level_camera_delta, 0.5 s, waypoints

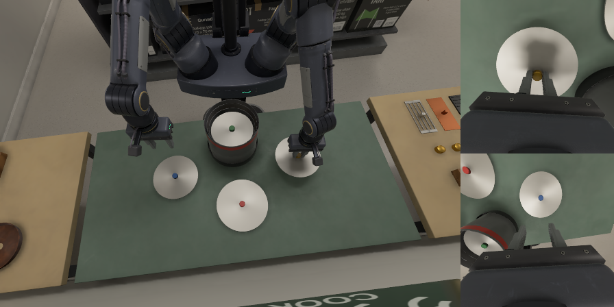R -239 594 294, 0 100 0, -100 0 -1, 47. L 227 750 319, 0 100 0, -100 0 -1, 21. Base. Camera 831, -4 92 40, 100 4 0

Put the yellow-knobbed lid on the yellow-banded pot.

R500500500 L440353516500500500480 B500500500
